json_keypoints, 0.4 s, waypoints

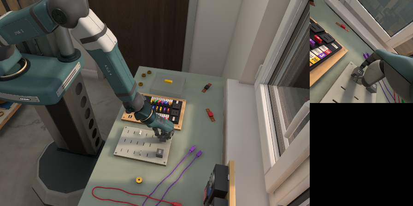R 44 574 743, 0 0 -100, 0 100 0, 12, tips 15 27 124, 15 63 125, 6 44 66. Base. Camera 579 660 1533, -66 -15 -73, -22 98 -1
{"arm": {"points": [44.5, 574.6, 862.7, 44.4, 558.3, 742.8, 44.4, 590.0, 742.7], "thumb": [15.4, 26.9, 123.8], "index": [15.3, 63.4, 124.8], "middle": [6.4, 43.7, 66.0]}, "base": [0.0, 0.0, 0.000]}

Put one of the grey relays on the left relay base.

{"arm": {"points": [43.6, 588.7, 911.4, 43.4, 578.3, 791.5, 43.4, 598.3, 791.4], "thumb": [18.3, 60.8, 109.8], "index": [21.3, 30.4, 108.8], "middle": [6.4, 44.8, 63.1]}, "base": [0.1, 0.0, 0.000]}
